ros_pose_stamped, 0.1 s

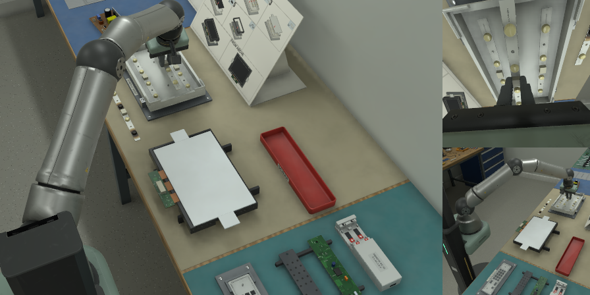R 606 -469 87, 34 -2 -94, 5 100 0, 12. Base. Camera -701 -29 1220, 61 -29 -74, -43 -90 0
pose: {position: {x: 0.6056, y: -0.4692, z: 0.0868}, orientation: {x: 0.024, y: 0.985, z: -0.006, w: 0.171}}
gripper: {position: 0.0125}
base: {forward: 0.0000, left: 0.0000, turn_left: 0.000}

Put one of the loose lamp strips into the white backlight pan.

pose: {position: {x: 0.6238, y: -0.4602, z: 0.0667}, orientation: {x: 0.003, y: 0.984, z: 0.001, w: 0.176}}
gripper: {position: 0.0005}
base: {forward: -0.0002, left: 0.0000, turn_left: 0.000}
